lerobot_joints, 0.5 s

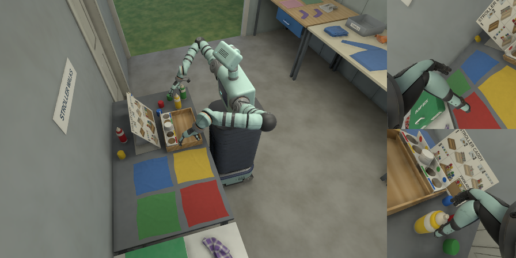R joints 39 100 -48 136 72 -48 58, 393 -291 171, 0 0 -100, 94 35 0, 74, tips 12 -4 105, 18 83 106, 3 82 106. L joints 29 125 -9 117 128 -66 49, 414 379 397, 0 0 -100, -100 0 0, 81, tips 13 10 103, 18 -89 104, 3 -90 105. Torso joints 271. Base. Camera 497 1088 1356, -10 -63 -77, -97 24 -7
{"right_j1.pos": 39.5, "right_j2.pos": 99.6, "right_j3.pos": -48.4, "right_j4.pos": 135.5, "right_j5.pos": 71.8, "right_j6.pos": -48.0, "right_j7.pos": 58.2, "right_grip.pos": 92, "right_thumb_x.pos": 12.5, "right_thumb_y.pos": -4.3, "right_thumb_z.pos": 104.8, "right_index_x.pos": 17.8, "right_index_y.pos": 82.8, "right_index_z.pos": 105.5, "right_middle_x.pos": 3.2, "right_middle_y.pos": 82.2, "right_middle_z.pos": 105.6, "left_j1.pos": 29.3, "left_j2.pos": 125.0, "left_j3.pos": -9.1, "left_j4.pos": 116.6, "left_j5.pos": 127.7, "left_j6.pos": -66.2, "left_j7.pos": 48.7, "left_grip.pos": 100, "left_thumb_x.pos": 12.7, "left_thumb_y.pos": 10.4, "left_thumb_z.pos": 103.3, "left_index_x.pos": 17.8, "left_index_y.pos": -89.1, "left_index_z.pos": 104.3, "left_middle_x.pos": 3.4, "left_middle_y.pos": -89.5, "left_middle_z.pos": 105.2, "t1.pos": 270.8, "forward.pos": 0.0, "left.pos": 0.0, "turn_left.pos": 0.0}

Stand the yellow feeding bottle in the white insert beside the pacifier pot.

{"right_j1.pos": 35.0, "right_j2.pos": 96.1, "right_j3.pos": -50.0, "right_j4.pos": 133.8, "right_j5.pos": 63.0, "right_j6.pos": -46.2, "right_j7.pos": 60.2, "right_grip.pos": 92, "right_thumb_x.pos": 12.3, "right_thumb_y.pos": -4.3, "right_thumb_z.pos": 104.8, "right_index_x.pos": 17.8, "right_index_y.pos": 82.6, "right_index_z.pos": 105.6, "right_middle_x.pos": 3.3, "right_middle_y.pos": 82.3, "right_middle_z.pos": 105.5, "left_j1.pos": 29.5, "left_j2.pos": 125.0, "left_j3.pos": -9.3, "left_j4.pos": 116.6, "left_j5.pos": 127.7, "left_j6.pos": -66.2, "left_j7.pos": 48.6, "left_grip.pos": 100, "left_thumb_x.pos": 12.7, "left_thumb_y.pos": 10.4, "left_thumb_z.pos": 103.3, "left_index_x.pos": 17.8, "left_index_y.pos": -89.1, "left_index_z.pos": 104.3, "left_middle_x.pos": 3.4, "left_middle_y.pos": -89.5, "left_middle_z.pos": 105.2, "t1.pos": 270.8, "forward.pos": 0.0, "left.pos": 0.0, "turn_left.pos": 0.0}
